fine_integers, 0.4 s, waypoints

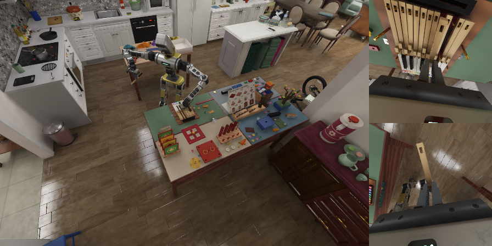R 350 -271 282, 0 0 -100, 0 -100 0, 8. L 385 364 108, -24 -28 -93, 76 -65 0, 9. Base. Camera 1457 843 1407, -55 -24 -80, -43 90 3
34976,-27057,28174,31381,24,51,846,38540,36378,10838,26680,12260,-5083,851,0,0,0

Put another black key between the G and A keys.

34974,-27057,28184,31401,48,65,0,38610,35895,9469,26630,12393,-5162,47,0,2,0
